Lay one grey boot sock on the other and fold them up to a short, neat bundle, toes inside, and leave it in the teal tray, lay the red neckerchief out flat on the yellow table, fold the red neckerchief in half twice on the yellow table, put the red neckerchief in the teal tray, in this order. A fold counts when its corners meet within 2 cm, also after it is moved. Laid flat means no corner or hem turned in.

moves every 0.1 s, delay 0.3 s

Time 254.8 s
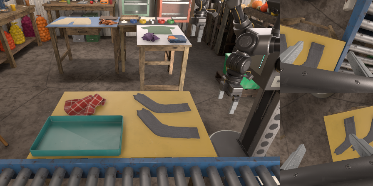C533 R584590541500600500505500400110e635527582 L600635433500600500505500400110e652550402

hold
R500498500 L500498500
R500492500e500492500 L500492500e500492500
R500484500e500483501 L500484500e500484500
R501476500e500477500 L501476500e500477500
R501471501e503475496 L501471501e502474501
R501471500e503475495 L501471500e502474501
R500474500e501476498 L500475500e500476501
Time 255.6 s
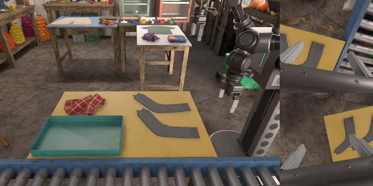C533 R584585541500600500505500400110e636522581 L600631433500600500505500400110e652545402

R500477500e500477500 L500477500e500477500
R499479500e499478501 L499478500e500478500
R500479501e499478501 L500478500e500478500
R500478501e499478501 L500478500e500478500
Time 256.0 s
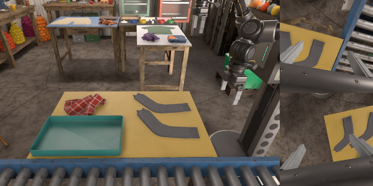C533 R584574541500600500505500400110e636512580 L600620433500600500505500400110e653535402

R500477501e500477501 L501478501e500478500
R500481500e498478503 L500481500e498479499
R500488500e496483505 L500488500e498485499
R500496500
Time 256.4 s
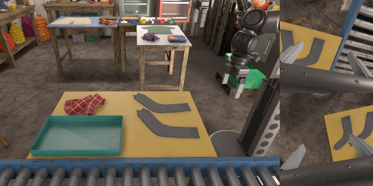C533 R584566541500600500505500400110e636503580 L600612433500600500505500400110e653526402

hold
hold
hold
hold
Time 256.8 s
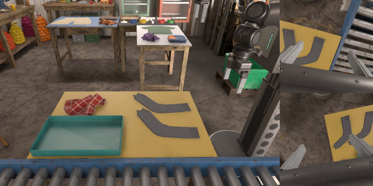C533 R584562541500600500505500400110e635499582 L600608433500600500505500400110e652523402

hold
B500500496
B500500489
B500500481
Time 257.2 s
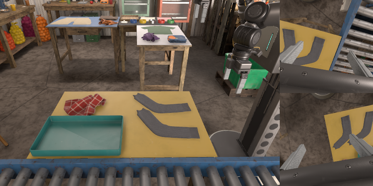C533 R584562541500600500505500400110e635499582 L600608433500600500505500400110e652523402

B500500473
R500500502 L500499502 B500500465
B500500458
R500500502 L499500502 B500500452
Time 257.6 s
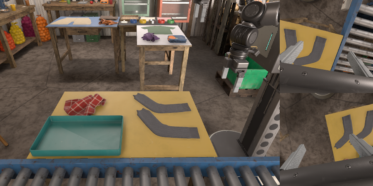C533 R584562545500600500501500400110e638499585 L597608437500600500501500400110e646523405

B500500445
B500500439
R501500502 B500500434
L500499502 B500500431
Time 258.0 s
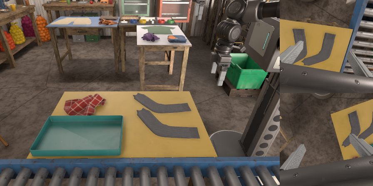C533 R586562559500600500490500400110e643499592 L587608450500600500490500400110e633523412

B500500425
B500500422
B500500419
B500500418
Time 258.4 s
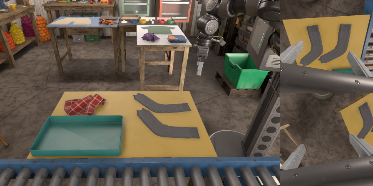C533 R595562586500600500469500405110e660499608 L571608480500600500469500405110e605523436

B500500415
B500500415
B500500416
B500500415
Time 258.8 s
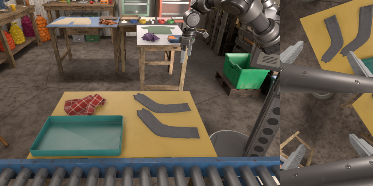C533 R612562613500600500447500415110e680499618 L562608515500600500447500415110e585523464

B500500417
B500500421
B500500424
B500500427
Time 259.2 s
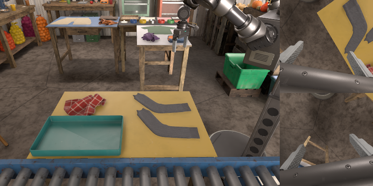C533 R635562635500600500427500432110e702499623 L563608553500600500427500432110e572522498

B500500430
B500500437
B500500443
B500500449
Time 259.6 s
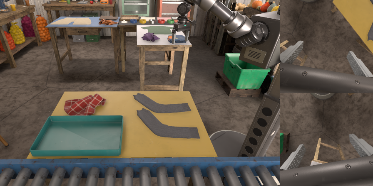C533 R657562648500600500415500447110e718499623 L570608582500600500415500447110e568522522

R499499499 L500500498 B500500456
B500500462
B500500469
R499500499 L499500499 B500500476
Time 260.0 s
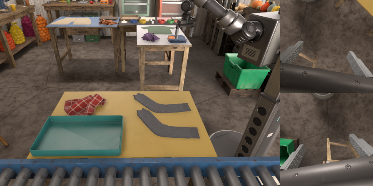C533 R680562656500600500406500465110e736499620 L582608608500600500406500465110e568522551

B500500485
R498500499 L499500498 B500500493
B502500500
L499500499 B506500507
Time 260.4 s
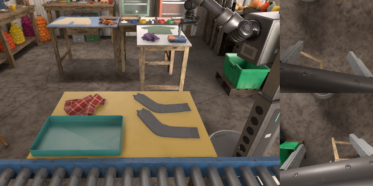C533 R690562659500600500404500473110e742499618 L589608619500600500404500473110e570523562

B512500514
B518500520
B524500526
L498501501 B529501532
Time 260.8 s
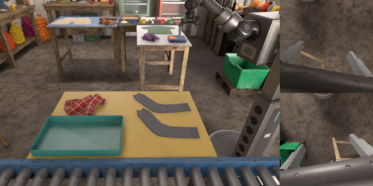C533 R689562659500600500404500472110e740499620 L588607619500600500404500472110e569523562

B535501538
B540501542
R498500500 B544502546
B549502554
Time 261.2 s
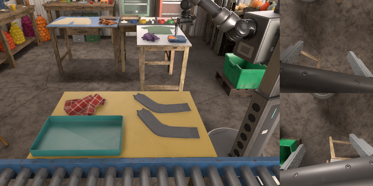C533 R675562668500600500407500464110e728499634 L578607619500600500407500464110e563523560

B553503556
B558503560
B562504565
B564504568
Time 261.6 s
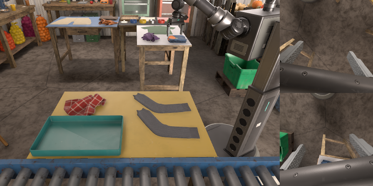C533 R650562680500600500413500451110e705499655 L560607617500600500413500451110e554523557

L499500499 B567505571
B569505572
B572505575
R498500499 B572505575
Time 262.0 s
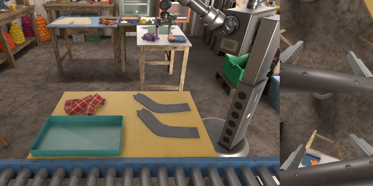C533 R612562690500600500424500435110e671499677 L537608611500600500424500435110e542523550

B574506578
B576506580
L499501498 B575506578
B574506576
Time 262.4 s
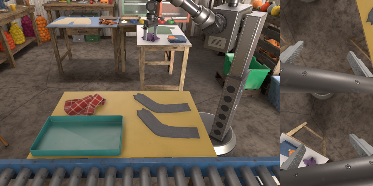C533 R568562692500600500441500419110e627499692 L513607598500600500441500419110e532523539

B573506576
B573506575
B571505574
B570505572
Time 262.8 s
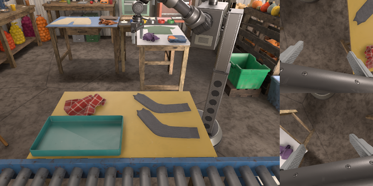C533 R521562683500600500462500408110e579499698 L490608579500600500462500408110e523523526

B567505570
B563505566
B561504563
B557504558
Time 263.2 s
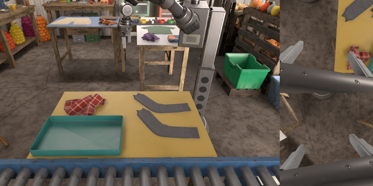C533 R481562665500600500483500401110e535499693 L474608556500600500483500401110e518523513

L501499500 B552504554
R502499501 L501499501 B549503550
L500500500 B543503542
B539502538
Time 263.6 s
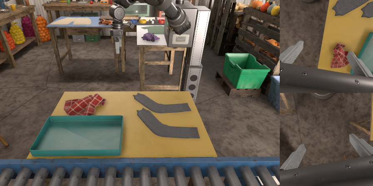C533 R451562643500600500503500400110e500499680 L465608535500600500503500400110e517523501

B533502532
L502499501 B529502526
B523501520
L501499501 B517501512
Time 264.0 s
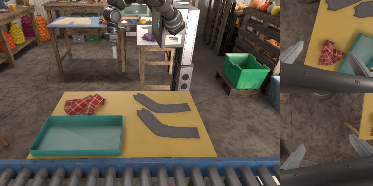C533 R432562624500600500516500401110e477499669 L461608518500600500516500401110e517523493

R501500503 L500499502 B512501508
B506501505
hold
hold
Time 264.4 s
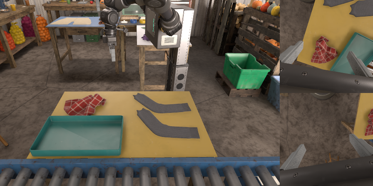C533 R424562614500600500522500403110e467499663 L459608510500600500522500403110e516523489

hold
hold
hold
R499500500
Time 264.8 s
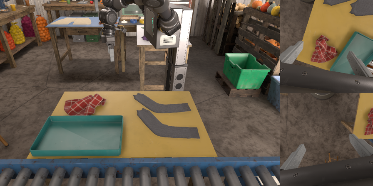C533 R424562614500600500522500403110e467499663 L458608511500600500522500403110e515523489

hold
hold
B500500500
B500500502
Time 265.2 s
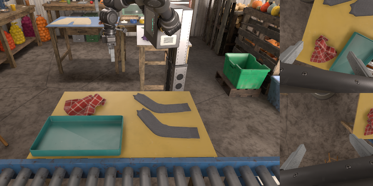C533 R423562613500600500523500403110e467499663 L459608510500600500523500403110e516523489

B501500507
B501500515
B502500523
L501500499 B503500532
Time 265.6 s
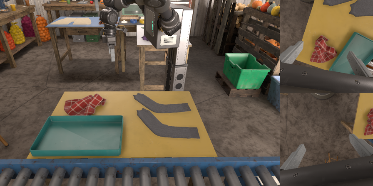C533 R424562613500600500523500403110e466499662 L459608510500600500523500403110e517523489

R501500498 B503500538
L501500499 B504500544
L501500500 B504500551
B505500557
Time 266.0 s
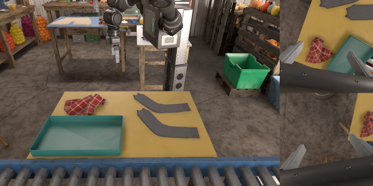C533 R424562603500600500531500405110e462499654 L468608503500600500531500405110e528523486

L501500499 B505500563
B505500567
R501499499 B505501571
B506501577
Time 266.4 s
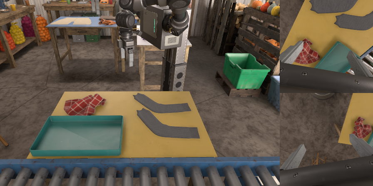C533 R428562582500600500546500411110e457499638 L487608491500600500546500411110e551523484

B506501579
R501500500 L501500501 B506501581
B507501584
B507501585
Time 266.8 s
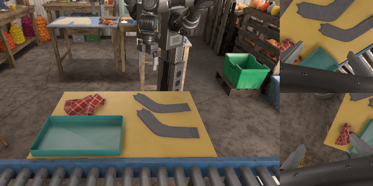C533 R439562556500600500564500423110e455499616 L517608479500600500564500423110e581523487

B506501583
B506501584
B506501583
B506501581
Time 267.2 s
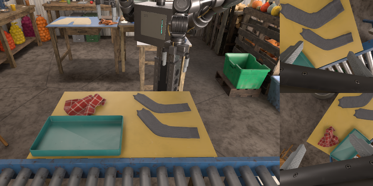C533 R457562529500600500581500441110e458499592 L552608475500600500581500441110e612523498

B506501579
B506501574
B505501570
B505501565
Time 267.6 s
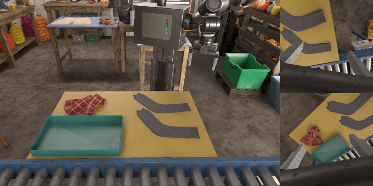C533 R482562509500600500593500463110e467499570 L587608479500600500593500463110e639523516

B504501562
B504501554
B503501549
L499499499 B503501543
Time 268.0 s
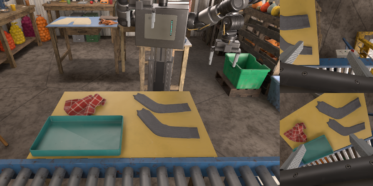C533 R505562496500600500599500483110e478499554 L614608489500600500599500483110e658523535

R498500500 B502501536
B502501528
L498500500 B501501520
B501501512
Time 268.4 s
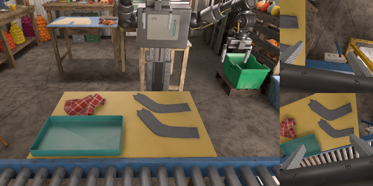C533 R523562491500600500600500497110e487499545 L631608499500600500600500497110e667523549

R498500500
hold
hold
hold
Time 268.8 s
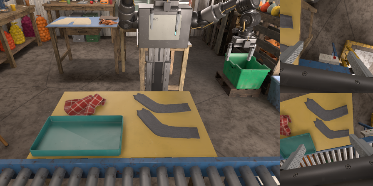C533 R529562490500600500600500502110e489499542 L637608503500600500600500502110e669523554

R500500501
L500500500
hold
hold
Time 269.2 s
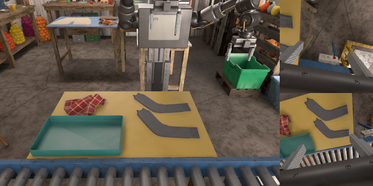C533 R528562490500600500600500502110e489499542 L637608503500600500600500502110e669523554

B500500500
Le497495501
Le491486504
Le485479506
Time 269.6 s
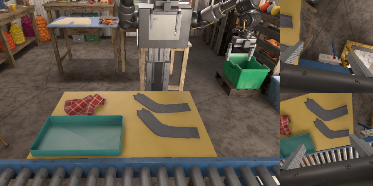C533 R528562490500600500600500502110e489499542 L637608503500600500600500502110e669523554

Le482477506
Le481478505
Le481479505
R499502500500498500500 L504501505498502501500
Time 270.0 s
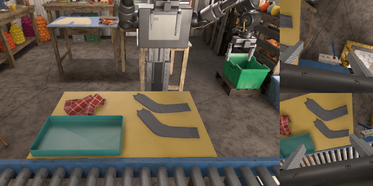C533 R529562490500600500600500502110e489499542 L637608503500600500600500502110e664516555

R499504500500496500500 L508503511496506502500e518504518
R497509500500492500500 L517506523491512504500e542518537
R496513500500488500500 L525509533486519506500
R494517501500485500500 L527511538484522507500e560537571
